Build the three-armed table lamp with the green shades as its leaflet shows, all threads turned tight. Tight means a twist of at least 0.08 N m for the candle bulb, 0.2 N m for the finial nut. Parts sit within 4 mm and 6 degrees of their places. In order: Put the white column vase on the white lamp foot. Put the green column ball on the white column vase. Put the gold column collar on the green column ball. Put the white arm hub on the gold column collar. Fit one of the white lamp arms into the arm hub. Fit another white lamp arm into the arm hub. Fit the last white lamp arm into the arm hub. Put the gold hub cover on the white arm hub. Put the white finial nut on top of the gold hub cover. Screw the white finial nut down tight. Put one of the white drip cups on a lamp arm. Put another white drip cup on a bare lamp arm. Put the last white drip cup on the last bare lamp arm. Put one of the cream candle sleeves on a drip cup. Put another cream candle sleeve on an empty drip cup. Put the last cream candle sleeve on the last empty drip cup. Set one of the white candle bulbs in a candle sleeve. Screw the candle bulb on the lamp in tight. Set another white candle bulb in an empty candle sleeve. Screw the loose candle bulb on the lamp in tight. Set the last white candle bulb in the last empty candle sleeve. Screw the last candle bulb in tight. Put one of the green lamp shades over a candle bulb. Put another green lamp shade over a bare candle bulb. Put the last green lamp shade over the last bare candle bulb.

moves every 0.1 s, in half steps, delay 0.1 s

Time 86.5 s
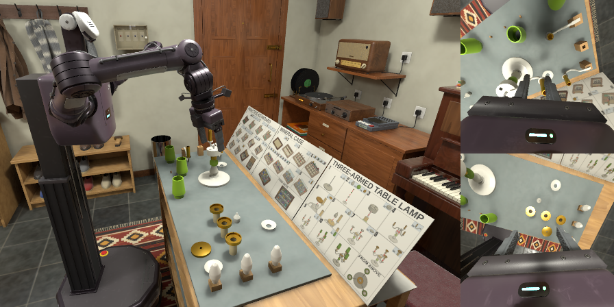C524 R481586460516598514565500424080e401525422 L458615587502600499514501599030e397528630

L480508522500464500500
L480508525500464500500
L480510522500464500500
L480510522501464498500
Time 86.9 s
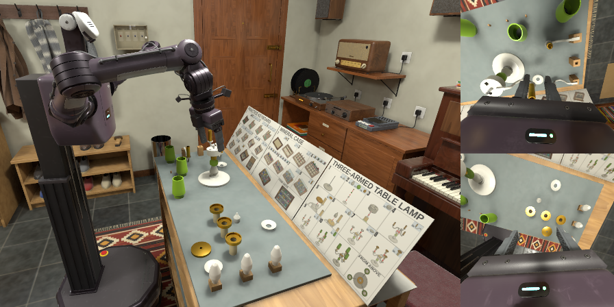C524 R481586460516598514565500424080e401525422 L454617592502600499486501599030e393530635

L480510522501464498500
L480512522500464500500
L480512522500464500500
L480512522500464500500
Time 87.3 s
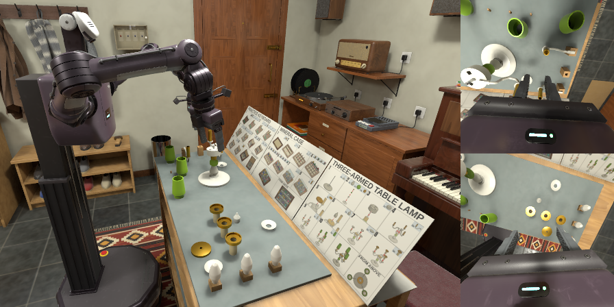C524 R481586460516598514565500424080e401525422 L450619597503600500459501591030e390532640

L483514522500464500500
L481514521500464500500
L481514521501466498500e489504511
L481514521501466498500
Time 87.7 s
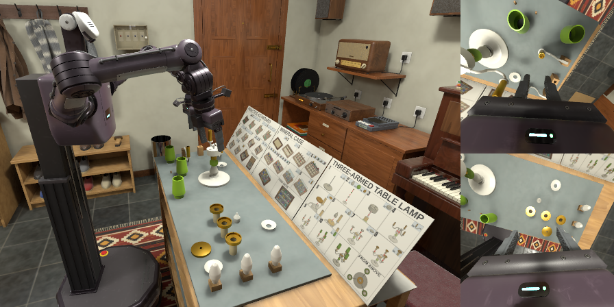C524 R481586460516598514565500424080e401525422 L447622601503600501435501576030e387535643

L481514521500464500500
L481516521500464500500
L481516521500464500500
L482518519502464501500
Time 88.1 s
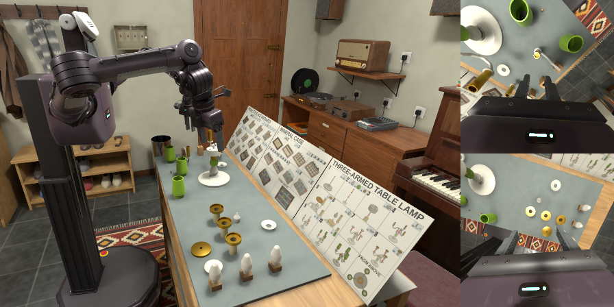C524 R481586460516598514565500424080e401525422 L443625606503600502417501556030e383538647

L482518519502464501500
L482518519501464498500
L484518518501464498500
L484520518500464500500e494504505
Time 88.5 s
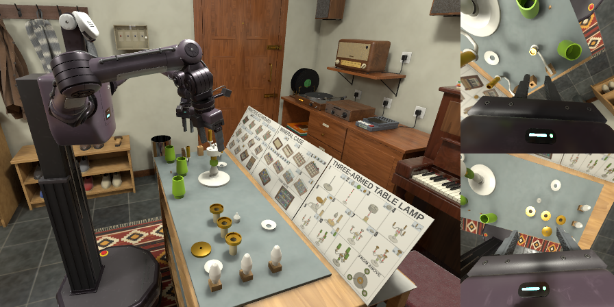C524 R481586460516598514565500424080e401525422 L440628610502600504405501530030e381541650

L484520518500464500500
L485520516502464501500
L485522516502464501500
L486522515500464500500
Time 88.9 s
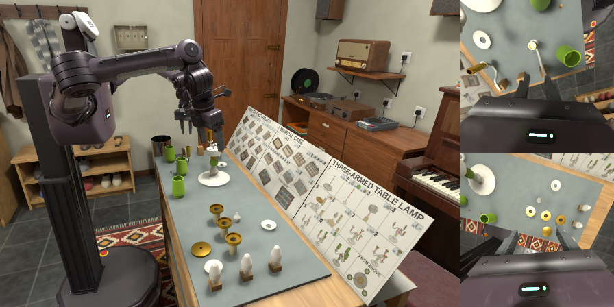C524 R481586460516598514565500424080e401525422 L437633613500600505400500502030e379543651

L486524515500464500500
L486524515500464500500
L487528513500466500500
L486542515502474501500
